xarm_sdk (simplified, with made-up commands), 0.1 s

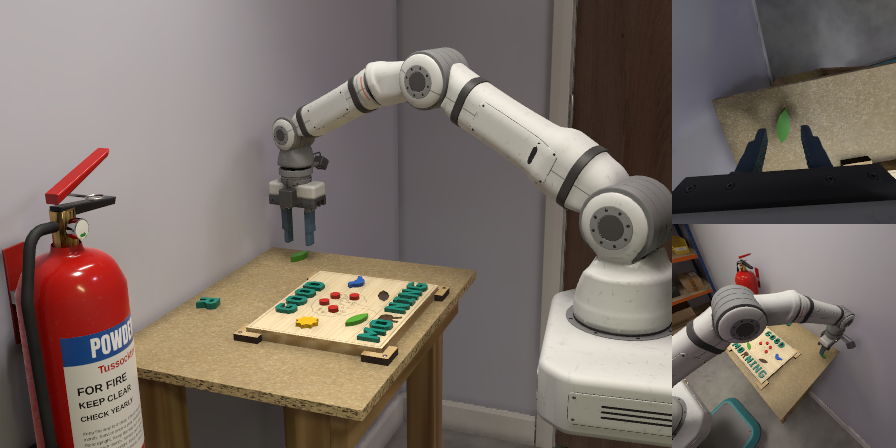R 700 -296 47, 0 0 -100, -98 21 0, 41. Base. Camera 92 1282 579, 30 -91 -29, -95 -31 -3
arm.set_servo_cartesian([699.7, -296.0, 47.1, 179.8, -0.3, -102.4])
arm.set_gripper_position(315)
base.move(0.0, 0.0, 0.0)

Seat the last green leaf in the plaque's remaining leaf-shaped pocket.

arm.set_servo_cartesian([700.0, -295.0, 37.8, 179.8, -0.3, -102.4])
arm.set_gripper_position(237)
base.move(0.1, 0.0, 0.0)
